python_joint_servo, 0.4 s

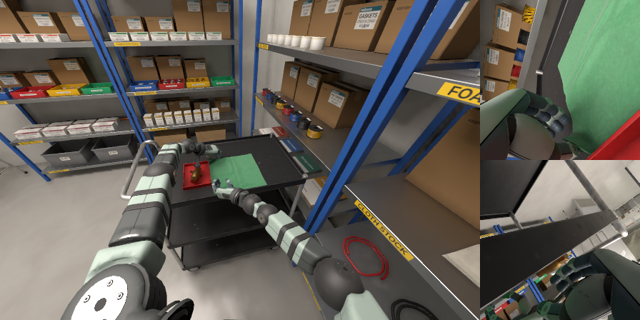R joints 68 -22 89 47 6 -6 148, 506 370 903, 74 66 -7, -66 71 -27, 24, tips 13 21 104, 18 57 105, 3 57 105, -10 57 102. L joints 92 43 -3 22 -48 -23 -43, 648 533 875, 35 19 -92, -82 54 -20, 23, tips 12 -22 104, 18 -57 105, 4 -58 105, -11 -57 102. Torso joints 685. Head 32 39. Camera 128 49 1430, 66 41 -63, 52 -85 0
right.servo_j([1.184, -0.376, 1.553, 0.821, 0.112, -0.102, 2.582])
right.gripper.move(0.024)
right.move_thumb(0.013, 0.021, 0.104)
right.move_index(0.018, 0.057, 0.105)
right.move_middle(0.003, 0.057, 0.105)
right.move_ring(-0.010, 0.057, 0.102)
left.servo_j([1.605, 0.757, -0.059, 0.387, -0.833, -0.407, -0.758])
left.gripper.move(0.023)
left.move_thumb(0.012, -0.022, 0.104)
left.move_index(0.018, -0.057, 0.105)
left.move_middle(0.004, -0.058, 0.105)
left.move_ring(-0.011, -0.057, 0.102)
torso.move(0.685)
head.move(0.551, 0.680)

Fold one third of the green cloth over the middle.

right.servo_j([1.185, -0.155, 1.561, 1.236, 0.126, 0.084, 2.589])
right.gripper.move(0.023)
right.move_thumb(0.013, 0.020, 0.104)
right.move_middle(0.003, 0.058, 0.105)
right.move_ring(-0.011, 0.057, 0.103)
left.servo_j([1.895, 0.691, -0.397, 0.647, -0.898, -0.283, -0.666])
left.move_thumb(0.013, -0.021, 0.104)
left.move_index(0.018, -0.058, 0.105)
left.move_middle(0.003, -0.058, 0.105)
left.move_ring(-0.011, -0.058, 0.102)
